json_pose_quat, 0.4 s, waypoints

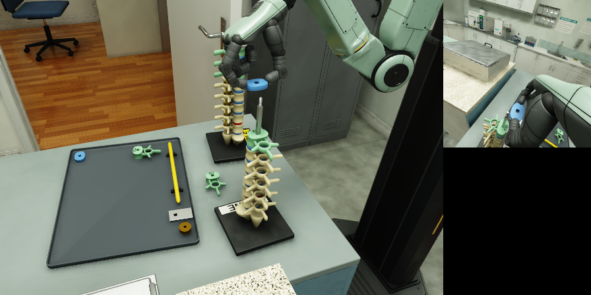R 503 49 366, 0 34 -94, 100 4 2, 22, tips 22 27 129, 22 84 131, 8 53 81, -14 50 71. Base. Camera 766 610 686, -26 -75 -60, -95 32 0
{"arm": {"position": [0.503, 0.049, 0.366], "rotation": [0.118, -0.681, -0.711, -0.125], "gripper": 0.022, "thumb": [0.022, 0.027, 0.129], "index": [0.022, 0.084, 0.131], "middle": [0.008, 0.053, 0.081], "ring": [-0.014, 0.050, 0.071]}, "base": [0.000, 0.000, 0.000]}

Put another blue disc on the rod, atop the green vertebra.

{"arm": {"position": [0.501, 0.069, 0.357], "rotation": [0.118, -0.689, -0.704, -0.126], "gripper": 0.019, "thumb": [0.022, 0.030, 0.128], "index": [0.023, 0.081, 0.130], "ring": [-0.014, 0.050, 0.072]}}
